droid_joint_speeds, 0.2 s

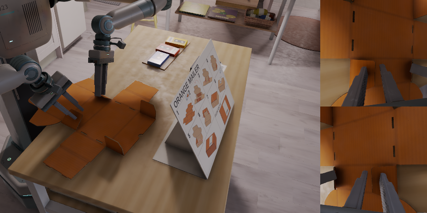R joints 82 45 -87 130 -102 64 -89, 494 -70 52, 13 45 -88, -5 -89 -46, 28. L joints 88 42 -95 138 -116 66 -57, 475 63 53, 26 -39 -88, 31 -83 46, 28. Torso joints 667. Base. Camera 1172 -490 768, -44 60 -67, 78 63 6

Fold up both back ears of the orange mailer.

[-0.08, -0.07, -0.09, -0.04, -0.17, -0.06, 0.06, 0.78, -0.14, -0.07, -0.05, -0.07, -0.19, -0.03, 0.02, 0.78, -0.001, 0.000, 0.000, 0.00]
